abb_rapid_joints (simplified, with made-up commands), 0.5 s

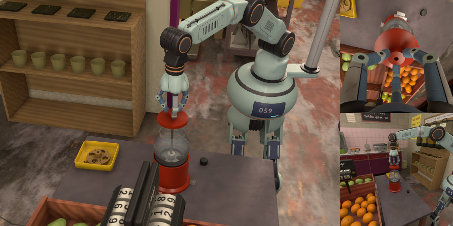R joints 45 45 50 5 80 -112, 452 -455 1078, -1 0 -100, 41 91 0, 28, tips 0 -22 146, 19 11 146, -19 11 146. Torso joints 292. Camera 1507 -501 1786, -83 3 -56, 1 100 3
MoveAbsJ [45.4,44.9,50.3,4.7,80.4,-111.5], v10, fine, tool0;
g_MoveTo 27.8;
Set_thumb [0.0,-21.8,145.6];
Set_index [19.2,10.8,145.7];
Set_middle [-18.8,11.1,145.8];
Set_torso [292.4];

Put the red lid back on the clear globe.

MoveAbsJ [45.3,45.3,51.9,4.5,78.5,-111.8], v30, fine, tool0;
g_MoveTo 13.2;
Set_thumb [0.0,-5.3,138.1];
Set_index [-3.1,-1.4,133.3];
Set_middle [3.9,-1.7,132.0];
